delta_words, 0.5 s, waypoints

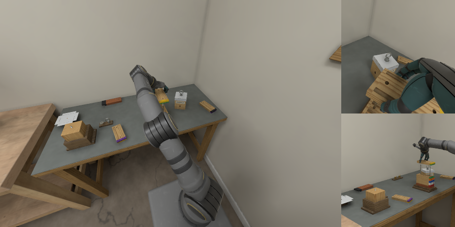R -71 400 613, -11 93 36, 95 -1 32, 52, tips 13 8 105, 18 72 105, 4 73 105. Base. Camera 631, 0 69 72, 100 0 0

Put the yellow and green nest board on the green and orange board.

R left 2 down 18 tipaway 0 close 14t503533492i499478497m500488498 B499500500
